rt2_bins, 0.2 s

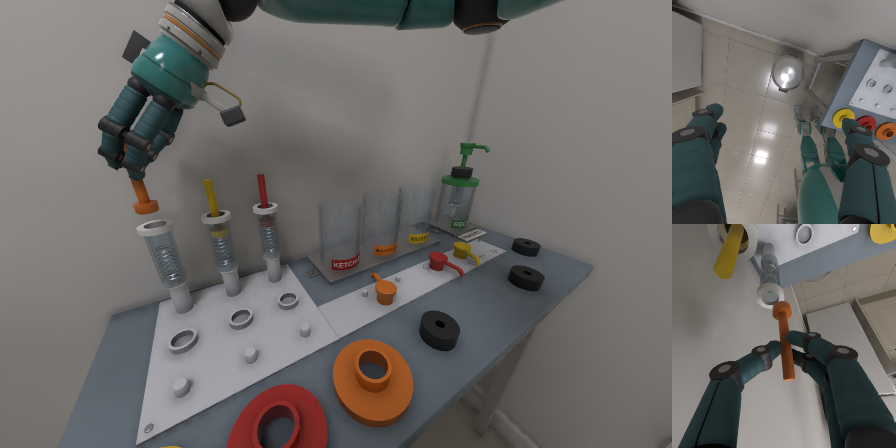R 555 -87 251, 27 53 -81, -86 51 5, 3, tips 0 -10 145, 12 11 147, -12 9 146. L 490 290 369, 0 0 -100, 0 -100 0, 126, tips 0 75 145, 12 -74 147, -12 -74 147. Base. Head -45 24. Camera 173 -65 294, 65 -64 -41, -70 -71 0

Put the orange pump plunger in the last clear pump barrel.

0 139 125 127 126 129 130 255 128 128 128 128 128 128 128 128 128 128 128 128 128 128 128 0 128 128 128 128 128 128 128 128 128 128 128 128 128 128
